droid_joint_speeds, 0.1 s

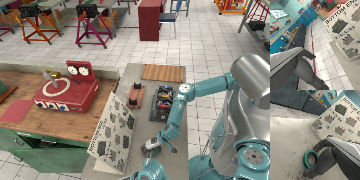R joints 79 -12 -93 75 37 -71 71, 471 182 6, 0 0 -100, 91 41 0, 73, tips 15 2 125, 24 90 126, 6 90 125. L joints 77 78 -51 109 61 -87 53, 500 456 203, 0 0 -100, -89 -45 0, 96, tips 15 12 123, 23 -101 126, 6 -106 125. Torso joints 288. Base. Camera 354 581 938, 30 -65 -70, -93 -36 -7

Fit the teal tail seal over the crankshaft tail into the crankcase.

[-0.01, 0.00, -0.01, 0.00, -0.01, 0.01, 0.00, 0.31, 0.000, 0.000, 0.000, 0.000, 0.000, 0.000, 0.000, -0.012, 0.000, 0.00, 0.00, 0.00, 0.00, 0.00, 0.00, 0.00, 0.00, 0.000, 0.000, 0.000, 0.000, 0.000, 0.000, 0.000, 0.000, 0.000, 0.000, 0.000, 0.000, 0.00]
